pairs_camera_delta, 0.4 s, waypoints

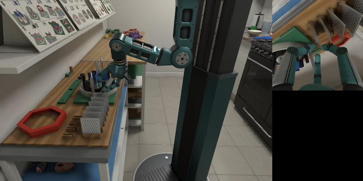R -156 -11 861, -58 74 35, -71 -23 -67, 27, tips 0 -22 152, 19 11 152, -19 11 152. Base. Camera 527, 0 -88 -47

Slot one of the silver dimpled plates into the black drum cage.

position x=+0 y=+7 z=-4 rotation rx=-1.7 ry=+1.2 rz=+1.8 grip=+1 thumb thumb_x=+0 thumb_y=-1 thumb_z=+0 index index_x=+0 index_y=+0 index_z=+0 middle middle_x=+0 middle_y=+0 middle_z=-1
